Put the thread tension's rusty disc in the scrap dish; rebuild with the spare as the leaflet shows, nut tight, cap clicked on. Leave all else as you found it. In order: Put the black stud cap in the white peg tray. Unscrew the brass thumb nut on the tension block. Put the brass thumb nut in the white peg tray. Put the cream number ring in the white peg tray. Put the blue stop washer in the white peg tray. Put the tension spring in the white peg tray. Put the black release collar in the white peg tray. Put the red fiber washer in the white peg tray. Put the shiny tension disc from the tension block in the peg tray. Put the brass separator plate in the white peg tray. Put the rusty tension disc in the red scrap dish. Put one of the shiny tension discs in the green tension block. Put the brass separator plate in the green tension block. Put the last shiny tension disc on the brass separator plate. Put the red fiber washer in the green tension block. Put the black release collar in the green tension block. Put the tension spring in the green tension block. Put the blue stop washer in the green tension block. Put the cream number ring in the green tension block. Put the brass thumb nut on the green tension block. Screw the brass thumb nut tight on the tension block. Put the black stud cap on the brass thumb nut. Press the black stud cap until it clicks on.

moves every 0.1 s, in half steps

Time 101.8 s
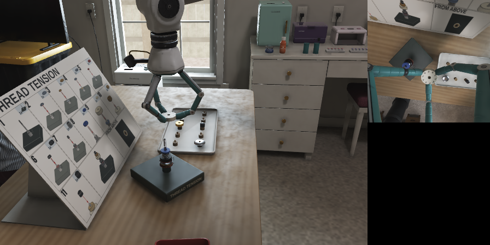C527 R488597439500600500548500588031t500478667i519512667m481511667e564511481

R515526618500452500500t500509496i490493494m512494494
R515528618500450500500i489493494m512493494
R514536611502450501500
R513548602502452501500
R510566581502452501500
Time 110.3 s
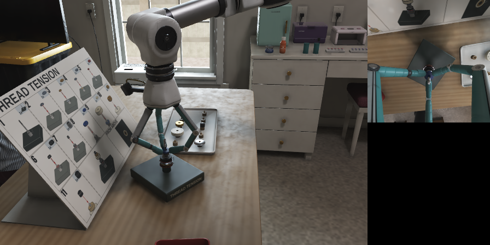C527 R486609418500600500573500568017t500486668i513508669m486508668e555519470

Rt500503497i495497496m505497496
hold
Rm505498497
Rt500502499
Rt500503499i494497497m506498497
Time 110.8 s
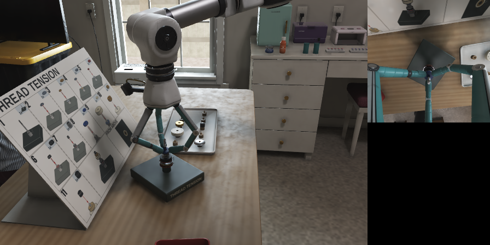C527 R486609418500600500573500568016t500487666i513507667m487507667e555519470

Ri493497497m507497497
Rt500504498i492496496
Rt500505498m508496496
R502498499t500505497i491496495m509496495
R502486499t500506497i490495495m510495495
R502470499i489495494m511495494
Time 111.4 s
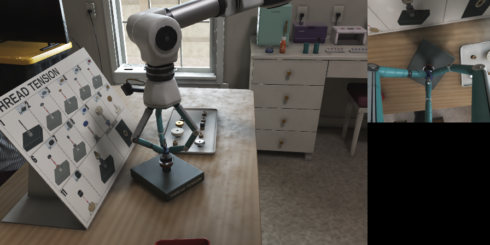C527 R486609418500600500573500568016t500487666i513507667m487507667e556519471

R501440496t500507496i488494494m511494494
R502422501500498500500
R504426524500484500500
R507448553500468500500
R509478585500458500500
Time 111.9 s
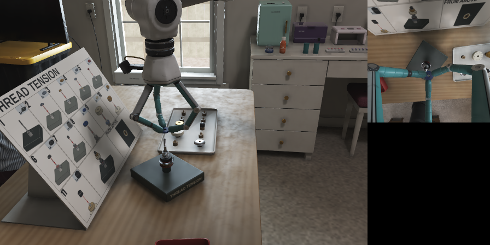C527 R486596422500600500568500574016t500487666i513507667m487507667e557512475

R512502604501452498500
R513520615501452498500
R513528615500452500500
R513544609500452500500
R512560596500452500500
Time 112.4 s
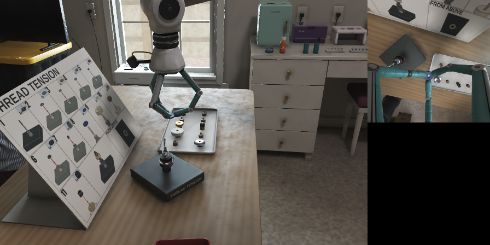C527 R488600446500600500538500593016t500487666i513507667m487507667e568513484

R510578573500452500500
R506588547502450501500
R506584526502450501500
R504572509501452502500
R501550502499454502500
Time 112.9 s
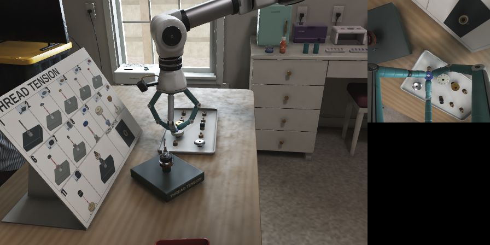C527 R490617457500600500502500600016t500487666i513507667m487507667e571520485

R502532499500458500500
R501514498500472500500
R501504496502486501500
hold
hold
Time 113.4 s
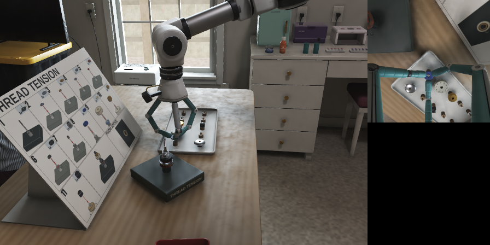C527 R490622457500600500482500598016t500487666i513507667m487507667e570522484

hold
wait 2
R502502499
R502508499
R501514498
R501514496
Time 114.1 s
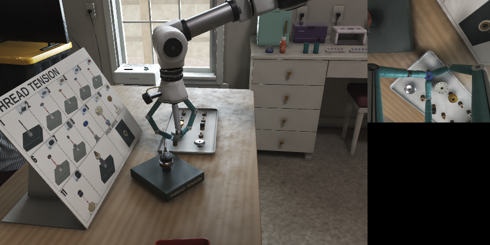C527 R490623457500600500482500598016t500487666i513507667m487507667e570522484

R501510496
R501506498
hold
hold
R502498499
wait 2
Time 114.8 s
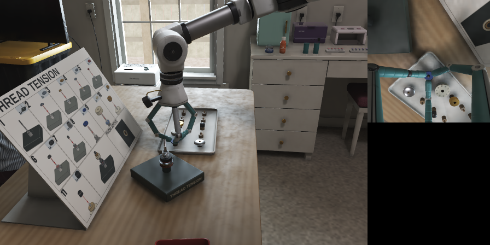C527 R490625457500600500482500598016t500487666i513507667m487507667e570523483

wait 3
R502498499
hold
hold
Rt500504498i494497497m506497497
Rt500499500i499500500m501500500
Ri501500500m499500500
Rt500498500i502501500m498501500
Rt500497500m497502500
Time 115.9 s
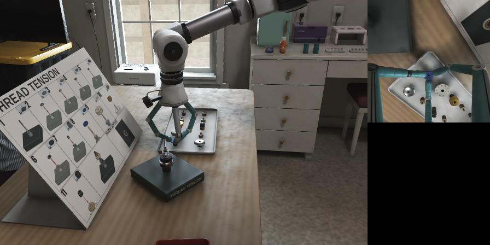C527 R490625457500600500482500598017t500486665i514507667m486507667e570523483

Rt500496500i503502500m497502500
Rt500496501i504503500m497502500
Rt500496501
Rt500497501i501502500m499501500
Rt500498501
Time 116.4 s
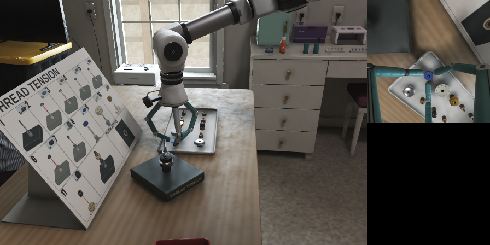C527 R490625457500600500482500598028t500480666i518510667m482510667e570523483

R501494498
R501490498
R501480498m500501500
R502470499
R501452496500508500500
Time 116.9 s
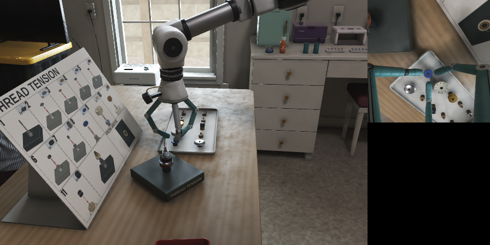C527 R490622458500600501483499598029t500479667i518511667m482510667e570522484

R502434492498524499500
R501416482498538499500
R498398467500546500500e496454509
R496400443500548500500e484454500
R493414416500548500500
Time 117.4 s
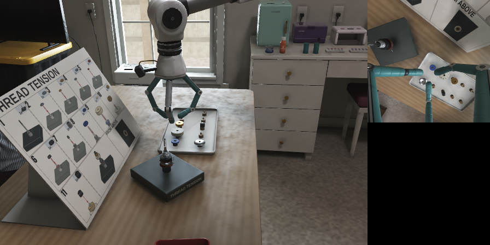C527 R489604451499600500512500599029t500479667i518511667m482511667e570514486

R490436394500548500500
R490450382501548498500
R489462377501548498500
R490470382500550500500
R492486397500550500500
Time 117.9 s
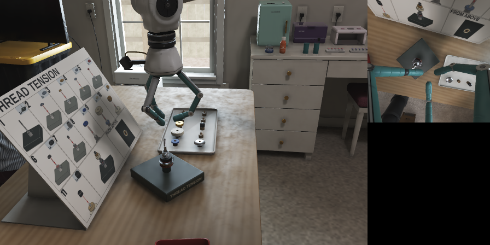C527 R486595427500600500546500589029t500479667i518511667m482511667e560511478

R494506420500550500500
R497520448500546500500
R499524473500544500500
R501518490500534500500
R503510497500520500500
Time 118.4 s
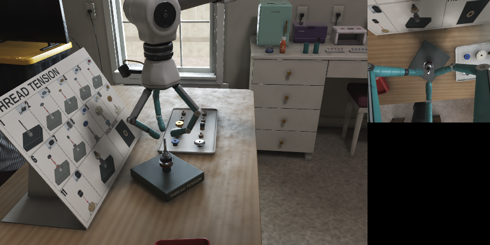C527 R486598418500600500572500570029t500479667i518511667m482511667e555513472

hold
hold
hold
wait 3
R501508498i499499500
R501522498t500503498i496497498m504498498
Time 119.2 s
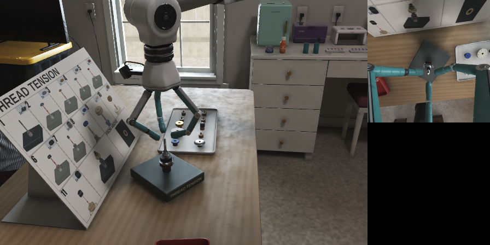C527 R486600418500600500573500568028t500479667i517510667m482511667e555514472

R501542496t500502500i498499500m501499500
R501556496t500502499i498499499m502498499
R501556496t500505498i494497497m506497498
R501546498t500500501i499499500m501500500
R501528498499502502500t500503499i496498499m504498499
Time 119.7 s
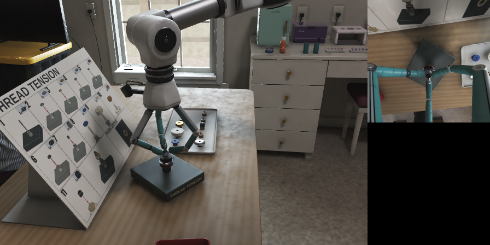C527 R486610418501600500573499568017t500484665i512507665m488507665e555519470

R502516499t500498502i504502502m496502502
Ri503502502m497501502
Ri504502502
Rt500499501
R501498496
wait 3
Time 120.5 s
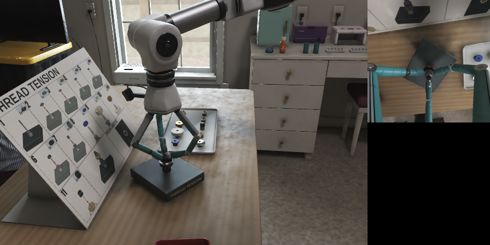C527 R486612418500600500574500568024t500482668i516509667m484509667e556520470

Rt500503500i498499500m502499500
Rt500505500i496497500m504498500
Rt500505500m504498500
Rt500505500i496498500m504498500
Rt500502500i495498500m504498500
Rt500500499i499500500m501500500
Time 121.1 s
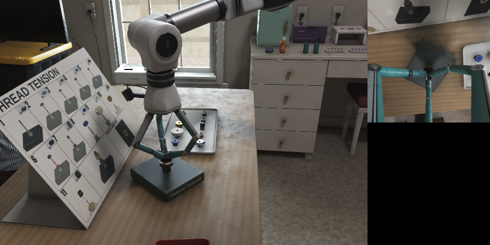C527 R486612418500600500574500568013t500487668i512507668m489507668e556520470

Rt500503498i497498498m503498498
Rt500506496i494496496m506497496
Rt500509495i491495494m508495494
Rt500507496
R502496499m508496496
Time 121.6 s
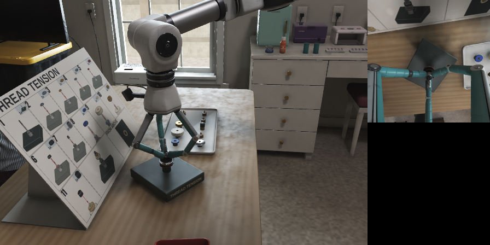C527 R486612418500600500574500568011t500489666i511506667m489506667e556520470

R502488499
R502478499
R501460498
R502444499
R501428498
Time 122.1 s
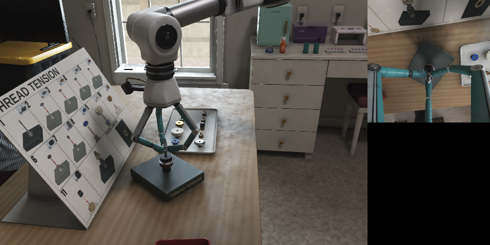C527 R486607418500600500574500568011t500489667i511506667m489506667e556518471

R503422503500498500500
R505432528500486500500
R509452560500474500500
R513482594500466500500
R516508614501462498500
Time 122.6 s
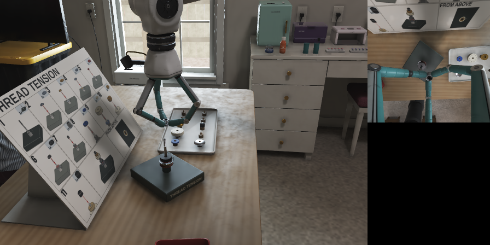C527 R487595427500600500565500576011t500489666i511507667m489506667e560512478

R515524624501460498500
R517532626500458500500
R516532628500458500500t500505498i492494495m509497495
R518532629500458500500
R517530626502458501500
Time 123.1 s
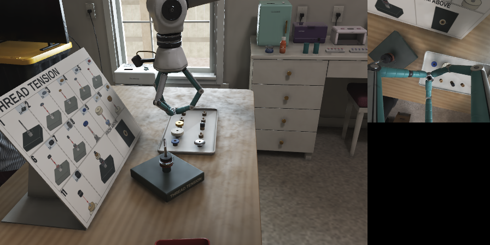C527 R490601455500600499539500592011t500489667i511506667m489506667e571513488

R517532626502460501500
R517532626502460501500
R516532628502460501500
R516530628502458501500
R517530626502458501500
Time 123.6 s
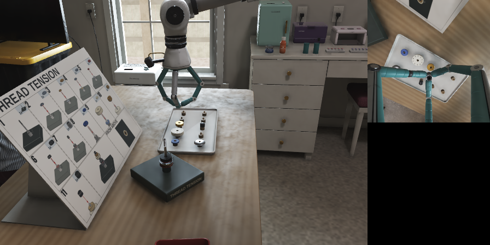C527 R493609483500600500509500600011t500488667i511506667m489506667e580515492

R516534620500458500500
R515536609499460502500
R511542584501464502500
R510546556502468501500
R505540528502474501500
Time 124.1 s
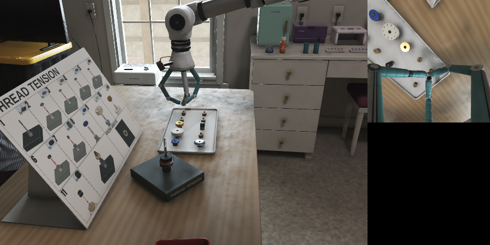C527 R496617504500600499483501598011t500488667i511506667m489506667e581519492

R503528511502480501500
R502514501502488501500
hold
hold
hold
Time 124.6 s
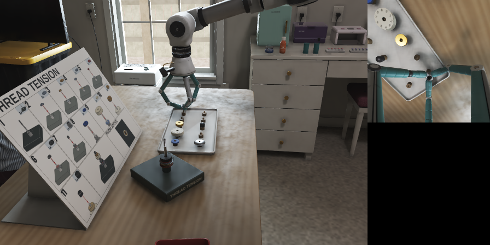C527 R496622507500600500471500596011t500488667i511506667m489506667e580521491

hold
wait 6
R503500497
R503504497
R503510497
R503510497
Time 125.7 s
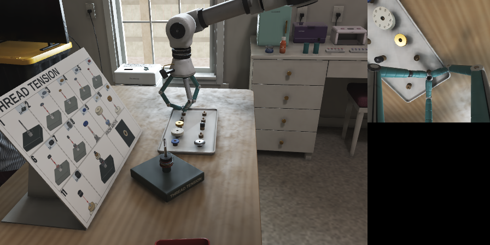C527 R496624507500600500471500596011t500488667i511506667m489506667e580522491

R503510497
R502506499
hold
hold
R501496496t500505499i492494494m509497495
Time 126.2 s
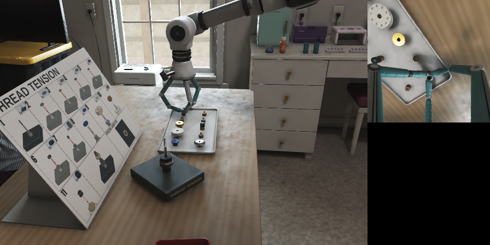C527 R496625507500600500471500596011t500488667i511506667m489506667e580523490

hold
hold
Rt500503498i495497497m505498497
Rt500500499i499500500m500499500
Rt500499499i500501500m499500500
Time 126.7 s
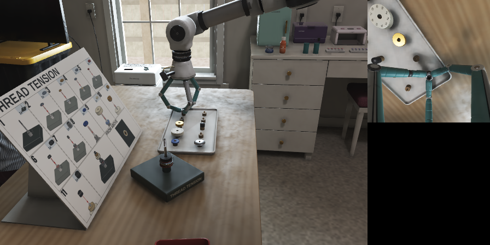C527 R496625507500600500471500596012t500488668i512506667m490506667e580523490

Rt500498499i501501500m498501500
Rt500498500i502501500m498501500
Rt500497500i502501500m498502500
Rt500492500i507504500m493504500
Rt500491500i507504500m492504500
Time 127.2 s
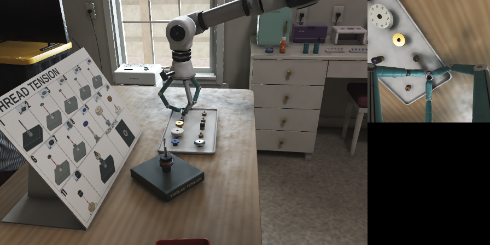C527 R496625507500600500471500596026t500481667i517510667m484509667e580523490

Rm494503500
hold
R503494497
R503488497
R502480499
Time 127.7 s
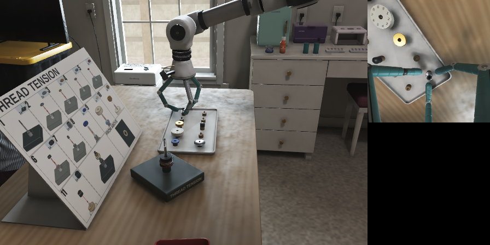C527 R496624507500600500471500596035t500476667i521512668m480511667e580522491

R501470498
R501458488500504500500
R499446471500514500500
R496442445500526500500
R493446417500532500500e498472506
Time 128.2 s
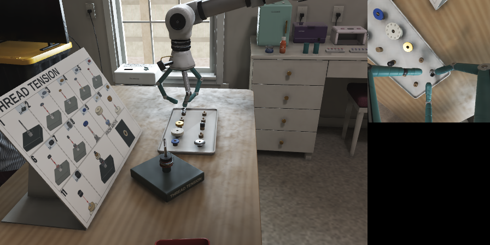C527 R496616503500600500478500598035t500476667i521512668m480511667e582518493

R488454394500536500500
R487460383500538500500
R488464379498538499500
R488466379498538499500
R488466379498538499500
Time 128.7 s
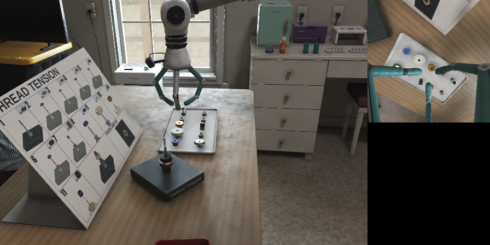C527 R492607477500600500509500600035t500476667i521512668m480511667e579514492

R488466379500538500500
R488466379500538500500
R488466379500538500500
R488466379498538499500
R488464379498538499500
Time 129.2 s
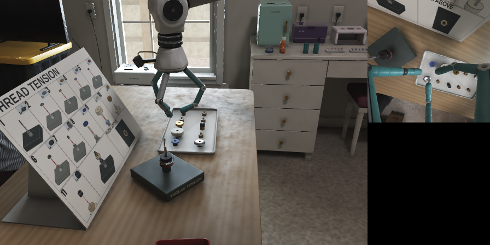C527 R490600451500600500537500593035t500476667i521512668m480511667e571513487

R488464379500538500500
R486464379500536500500
R488468381500536500500
R488474385500536500500
R491488400500534500500
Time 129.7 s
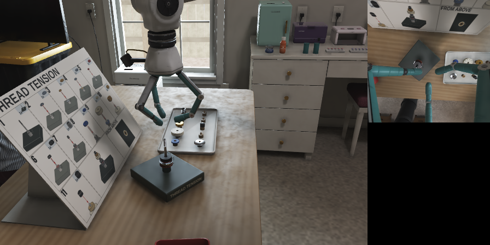C527 R487594426500600500561500580035t500476667i521512668m480511667e560512478

R493508424500532500500e466506462
R496522451500526500500
R500524475500522500500
R501518490500516500500
hold
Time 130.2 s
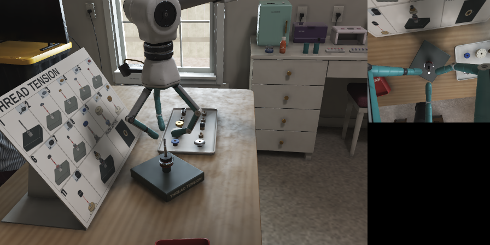C527 R486598418500600500573500568035t500476667i521512668m480511667e555513472

hold
hold
R502498499
hold
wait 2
R501510496
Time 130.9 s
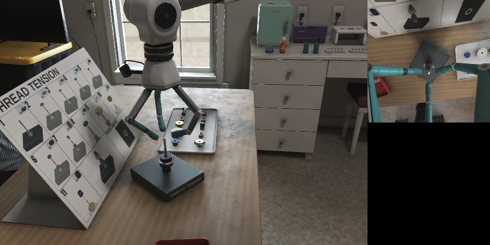C527 R486598418500600500574500567035t500476667i521512668m480511667e555513472

R501526496
R502552499
R502568499
R502568499
R501556496
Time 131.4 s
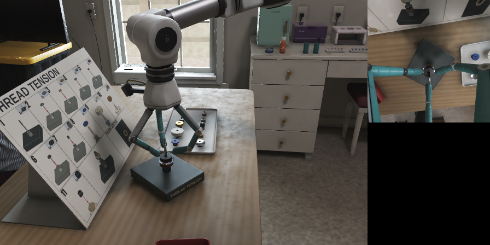C527 R486610418500600500574499567035t500476667i521512668m480511667e555519470

R501536498
R502522499
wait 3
R501498496
hold
hold
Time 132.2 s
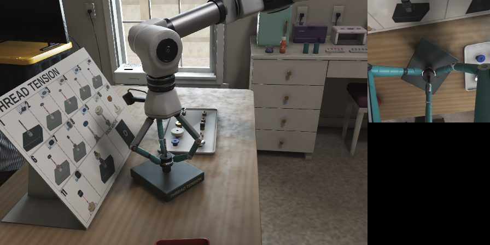C527 R486615418500600500574500567035t500476667i521512668m480511667e555521469

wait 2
R501498498t500505500i496498500m504498500
hold
Rt500505500i496498500m504498500
R501498496t500505500i496498500m504498500
Ri496498500m504498500
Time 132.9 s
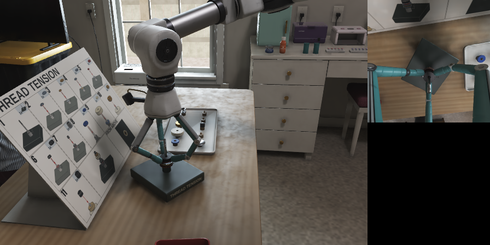C527 R486615418500600500574500567024t500482668i516510668m484509667e555521469

Rt500501499i498499499m501499499
Rt500504497i494496496m505497497
Rt500508495i490494493m510494494
Rt500509495i489493494m511494494
hold
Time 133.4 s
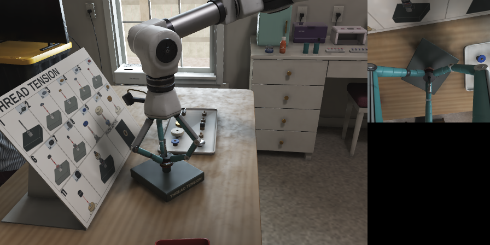C527 R486615418500600500574500567022t500483666i515509666m485509667e555522469

R502492499i489494495
R502484499
R502466499
R501446498
R501428498
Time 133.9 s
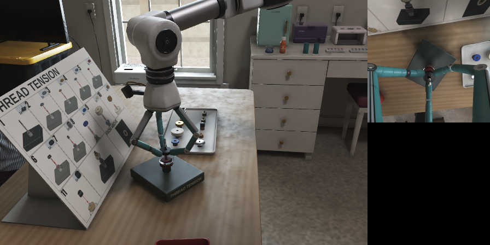C527 R486609418500600500574500567021t500483666i515509666m485509667e555519470

R503414497
R503418511500492500500
R506432539500478500500
R510462571501466498500
R512490596499458498500
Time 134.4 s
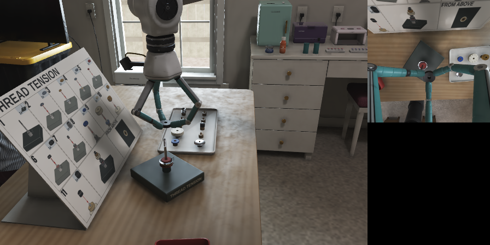C527 R487595426500600500564500577021t500484666i515509666m485509667e558512476

R515512609501454498500
R513522615500452500500
R515524616500452500500
R515524616500452500500
R515526616500454500500
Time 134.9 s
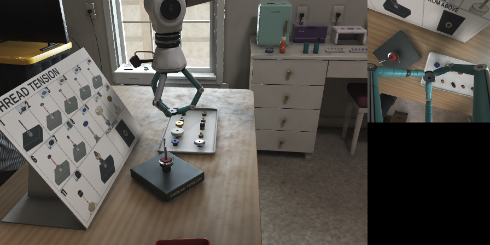C527 R489600449500600500537500593021t500484666i515509666m485509667e569512486

R515526616500454500500
R515526616502452501500
R515524618502452501500i489495495m511494493
R515526616502452501500
R515528616502452501500
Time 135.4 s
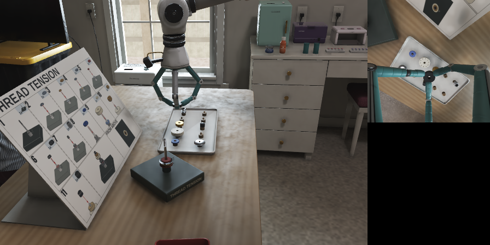C527 R492606474500600500502500600021t500484666i515509666m485508667e577514491

R514536607501454502500
R511550592499454502500
R511562567500458500500
R506564541502460501500
R504554517502466501500
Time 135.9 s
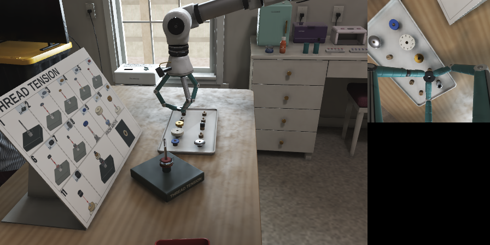C527 R494619494500600500467500594021t500484666i515509666m485508667e580519492

R503538505502472501500
R502522499502482501500
R501508496502490501500
hold
hold
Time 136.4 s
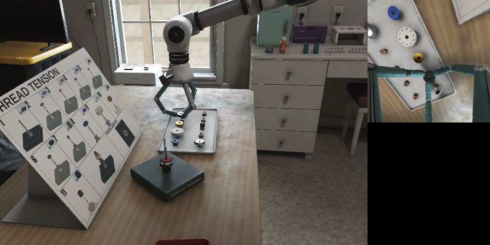C527 R494623494500600500457500590021t500484666i515509666m485508667e579521491

Rt500507497i490494495m512495493
hold
hold
hold
hold
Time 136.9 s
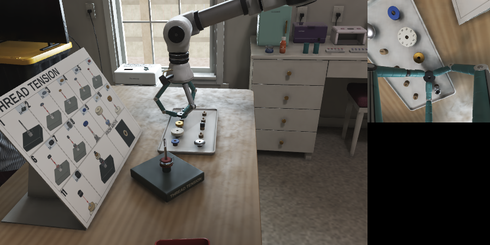C527 R494623494500600500457500590021t500484666i515509666m485509666e579521491

hold
R502496499
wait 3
R502500499
R504506499
R505510497
R503512497
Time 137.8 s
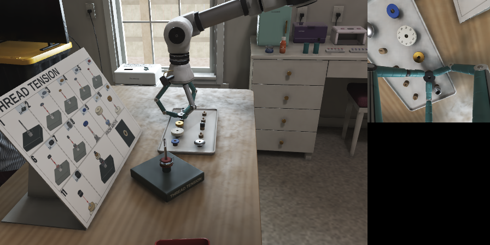C527 R495624494500600500457500590021t500484666i515509666m485509666e579522491

R501510496
hold
R502502499
hold
hold
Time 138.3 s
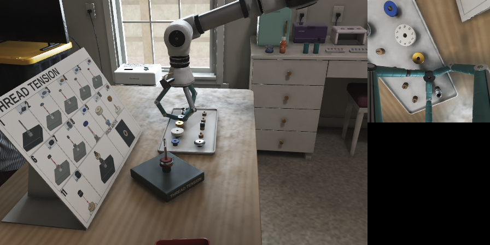C527 R495626494500600500457500590021t500484666i516509666m485509666e579523490

hold
Rt500505498i491496496m509495494
Rt500502499i497499499m503498498
Rt500499500i500500501m500500501
Rt500499500i501500500m499501500
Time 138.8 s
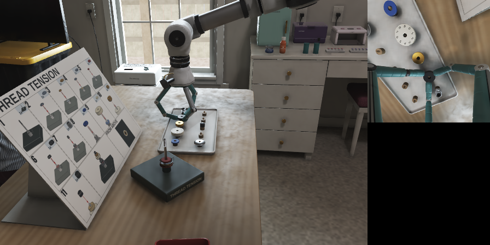C527 R495626494500600501457500590024t500482666i516509667m484509667e579523490

Rt500498500i501501500m498501500
Rt500498500i502501500m498501500
Rt500497500i503502500m497502500
hold
R501496496t500498500
